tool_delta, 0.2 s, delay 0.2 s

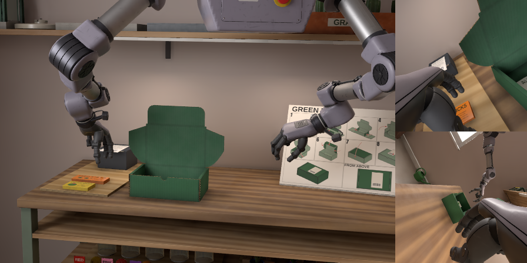R 280 361 1590, -29 89 36, -96 -25 -16, 26, tips 15 26 124, 22 67 125, 5 67 125, -11 40 66, -27 38 60. L -305 388 1656, 11 99 -3, -21 0 -98, 68, tips 15 -6 124, 24 -88 125, 5 -88 125, -11 -40 66, -27 -38 59. Base. Camera 495, 0 18 98, 100 -2 0

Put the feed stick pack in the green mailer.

R500500500500500500501t500500500i500500500m500500500r500500501l500500500 L447467512500499505501t500500500i500500500m500500500r500500499l500500500
